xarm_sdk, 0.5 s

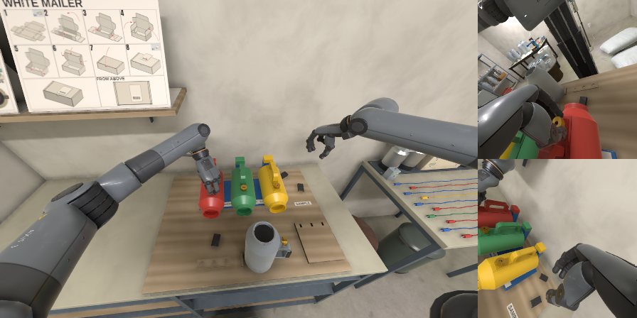R 591 -344 335, 0 0 -100, 91 42 0, 32, tips 17 23 124, 26 71 124, 6 71 125, -13 40 67. L 557 76 196, 0 0 -100, 83 55 0, 17, tips 17 -30 123, 25 -62 124, 6 -65 125, -13 -41 57. Base. Head -5 41. Camera 134 -7 723, 75 -6 -66, -9 -100 0
right.set_servo_cartesian([590.7, -344.3, 335.2, 180.0, -0.3, 114.9])
right.set_gripper_position(281)
right.move_thumb(17.3, 22.6, 123.6)
right.move_index(25.7, 70.9, 124.3)
right.move_middle(5.6, 70.8, 124.6)
right.move_ring(-13.1, 40.3, 66.5)
left.set_servo_cartesian([557.1, 76.2, 195.7, 179.9, -0.1, 123.4])
left.set_gripper_position(149)
left.move_thumb(17.1, -29.9, 123.2)
left.move_index(24.9, -61.9, 124.0)
left.move_middle(5.6, -64.6, 125.2)
left.move_ring(-13.4, -41.3, 57.1)
base.move(0.0, 0.0, 0.0)
head.move(-4.9, 41.3)

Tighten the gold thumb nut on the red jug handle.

right.set_servo_cartesian([590.7, -344.8, 335.0, 180.0, -0.3, 114.9])
right.set_gripper_position(280)
right.move_thumb(17.9, 22.3, 123.1)
right.move_index(25.5, 70.7, 124.3)
right.move_middle(5.6, 70.7, 124.5)
right.move_ring(-13.2, 40.3, 66.6)
left.set_servo_cartesian([556.9, 75.4, 195.4, 179.9, -0.1, 123.4])
left.set_gripper_position(234)
left.move_thumb(17.3, -25.9, 123.3)
left.move_index(25.0, -66.2, 124.1)
left.move_middle(5.6, -68.9, 125.3)
left.move_ring(-13.3, -41.3, 57.0)
head.move(-4.8, 41.3)
